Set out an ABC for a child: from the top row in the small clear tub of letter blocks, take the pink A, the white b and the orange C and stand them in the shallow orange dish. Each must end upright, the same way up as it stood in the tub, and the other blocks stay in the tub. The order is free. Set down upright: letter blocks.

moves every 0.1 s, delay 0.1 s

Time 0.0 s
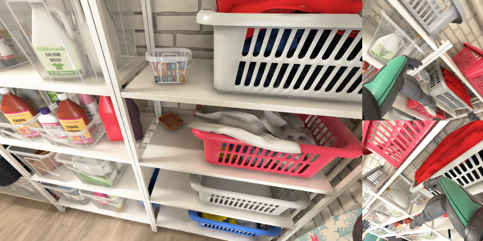C538 R557497298409510540540495592096t515488623i521606624m504606625r487607622l472604602e590579268 L426486312596511526527497404096t515512623i521394624m504394625r487393622l472396602e387566268

hold
Lt507496501i500497499m500499500
Lt537474501i501491496m500491499r500496499
Lt557443487i503475486m500478495r499487495l497496497
Lt548419466i505470479m500462483r497472485l494491493
Lt508414454i504473478m500466480r496470480l490484486
Lt485441465i503485485m500479484r496480485l491484485
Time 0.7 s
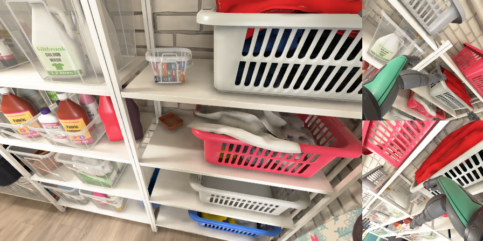C538 R557497298409510540540495592096t515488623i521606624m504606625r487607622l472604602e590579268 L426486312596511526527497404072t574457611i524372612m504369619r486377615l469393601e387566268

Li501495495r498491492l495493493
Lt488492497i499500500m500499499l498498497
Lt495506506i493524518m500521514r500508507l499502501
Lt493521511i491558526m500574518r502551521l502523513
Lt484535510i493578518m502600483r506591500l510562506
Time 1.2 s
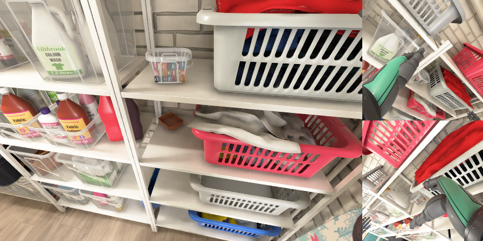C538 R557497298409510540540495592096t515488623i521606624m504606625r487607622l472604602e590579268 L426486312596511526527497404025t558400578i523367608m504354609r483359602l462383592e387566268

Lt472543500i497561505m502576454r507585459l515574475
Lt474534493m503531457r504546447l511548455
Lt483521496i501511498l507515468
Lt492509498i501504499m500501494l503501487
Lt495503497m500500498l501500495
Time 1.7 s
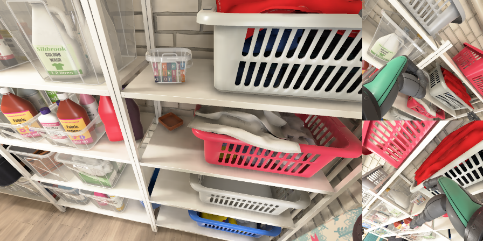C538 R557497298409510540540495592096t515488623i521606624m504606625r487607622l472604602e590579268 L426486312596511526527497404000t527452583i516447626m506456577r490460569l477462564e387566268

L503507504501500503500t497502498i500503499r500500499
L508519509503501508500i500503499
L511527513504501512500t499501499
L512530514504501513500
L512531514504501513500
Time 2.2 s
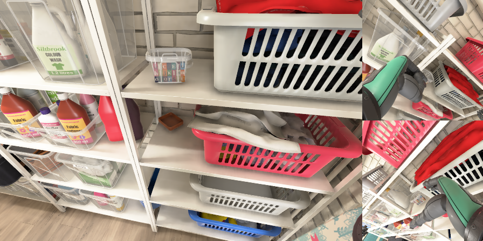C537 R557497298409510540540495592096t515488623i521606624m504606625r487607622l472604602e590579268 L429494316594520526526504403000t522455581i517452625m506456574r490460566l478462560e390571268

L512531514504501512500
L513531514504501512500
L513532515504500513500
L513533516504500513500
L513534516504501512500
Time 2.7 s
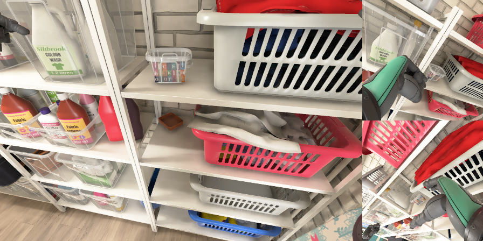C538 R557497298409510540540495592096t515488623i521606624m504606625r487607622l472604602e590579268 L436512324588540527522517404000t521456580i517452625m506456574r490460566l478462560e395580265

L514536517504501512500
L515536518504501513500
L515537517504501513500
L515537516505500512500
L515537515505500512500
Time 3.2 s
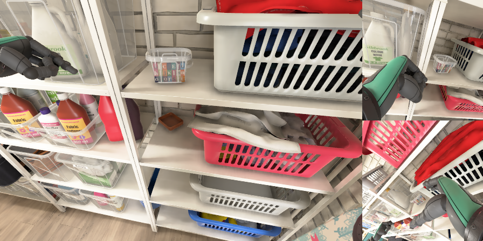C538 R557497298409510540540495592096t515488623i521606624m504606625r487607622l472604602e590579268 L443533333577558529514529405000t521456580i517452625m506456574r490460566l478462560e400589259

L516537513504501513500
L517538512504501513500
L519539512504501512500
L520540511504500512500
L520540510504500513500
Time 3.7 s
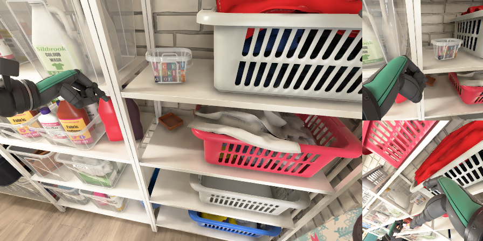C538 R557497298409510540540495592096t515488623i521606624m504606625r487607622l472604602e590579268 L452554341562571533504539408000t521456580i517452625m506456574r490460566l478462560e404595251

L519538507504501513500
L519536504505501512500
L518534501505501512500
L517531498504501513500
L517528497505501514500
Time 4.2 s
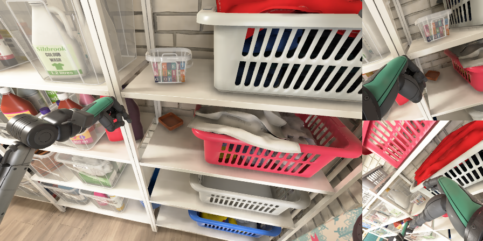C538 R557497298409510540540495592096t515488623i521606624m504606625r487607622l472604602e590579268 L461575344545581538492546412000t521456580i517452625m506456574r490460566l478462560e407598243

L517527496505502515500
L516526496505502515500
L515525496505501514500
L512525496504501511500
L509525497502500508500
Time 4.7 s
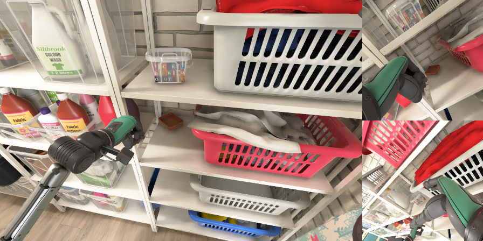C538 R557497298409510540540495592096t515488623i521606624m504606625r487607622l472604602e590579268 L470590343523586545477550417000t521456580i517452625m506456574r490460566l478462560e409599238

L508526504502498506500
L507527514502496503500
L508528526501495501500
L510528537501493499500
L511526544501493499500
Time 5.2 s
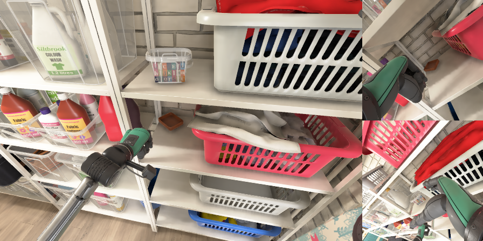C537 R557497298409510540540495592096t515488623i521606624m504606625r487607622l472604602e590579268 L474605348512586549476551417000t521456580i517452625m506456574r490460566l478462560e417604238

L511524546501494499500
L509521545502495498500
L508517541502496499500
L508514538502497499500
L507512537502497499500e512494530
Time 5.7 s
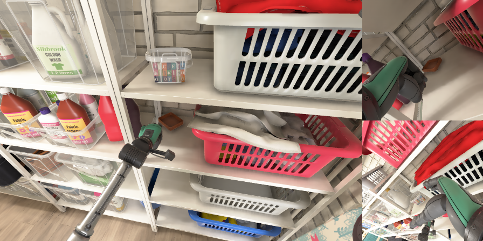C538 R557498298409510540540495591096t515488623i521606624m504606625r487607622l472604602e590579268 L479618372509585552485553416000t521456580i517452625m506456574r490460566l478462560e434607252

L506511536e506491532
L505509536501498500500e504489532
L505507535502498499500e507488531
L504505535e510486530
L503502526e508488522
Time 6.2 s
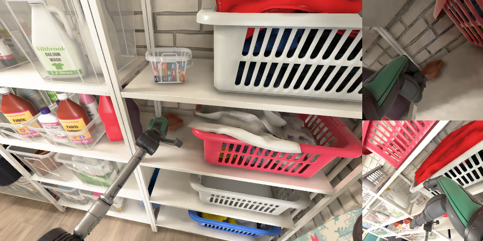C538 R557497298409510540540495591096t515488623i521606624m504606625r487607622l472604602e590579268 L482624392507583555489555417000t521456580i517452625m506456574r490460566l478462560e439602269

Le502494510
L499499502
hold
hold
hold
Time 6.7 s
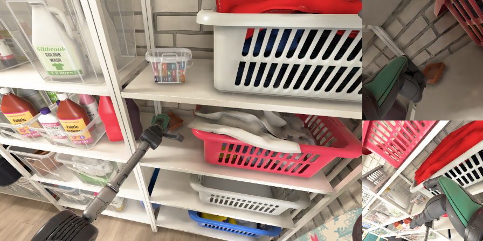C538 R557498298409510540540495592096t515488623i521606624m504606625r487607622l472604602e590579268 L483625399507583555489556418000t521456580i517452625m506456574r490460566l478462560e441599275

hold
L499499501
hold
hold
L500500502
L503502517501500500500e504490516
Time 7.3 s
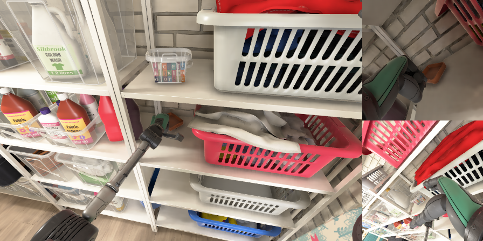C537 R557498298409510540540495592096t515488623i521606624m504606625r487607622l472604602e590579268 L483625399507583555490556418000t521456580i517452625m506456574r490460566l478462560e441599276

L506504532502500500500e512482528
L505506533e519480528
L505510526e521482522
L504514517e521485515
L503518509
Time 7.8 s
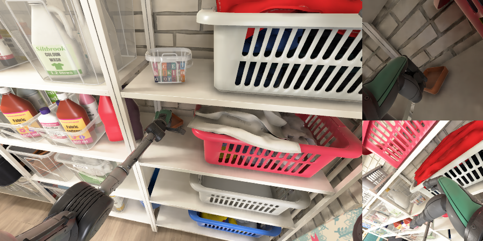C538 R557497298409510540540495591096t515488623i521606624m504606625r487607622l472604602e590578267 L485628413507582557490557418000t521456580i517452625m506456574r490460566l478462560e448591287

L502516502
L501512497
L499508492
L498504488
L497500484
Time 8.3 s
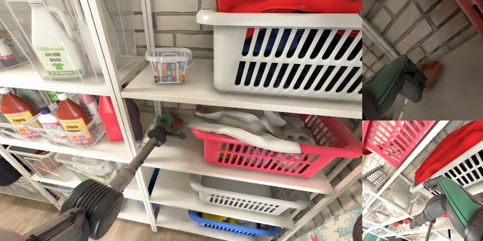C538 R557498298409510540540495592096t515488623i521606624m504606625r487607622l472604602e590579268 L485635413507582557490557419000t521456580i517452625m506456574r490460566l478462560e454589288

L498500480i500501500
L497500474499501500500
L497500468498501500500
L497500465497501500500
L498500463496501500500
